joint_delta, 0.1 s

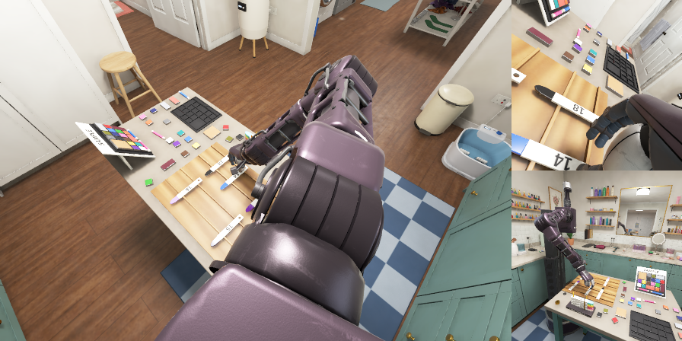R joints 8 82 -63 99 -4 -33 117, 339 -452 54, 5 4 -100, 86 -51 3, 25, tips 12 20 104, 20 58 105, 5 58 106, -9 34 55, -18 32 50. Torso joints 816. Base. Head -64 56. Camera 82 -67 705, 24 -50 -83, -90 -44 0

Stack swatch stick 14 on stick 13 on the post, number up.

R499474496470450558462499t500500500i500500500m500500500r500500500l500500500 B500500500 E500500
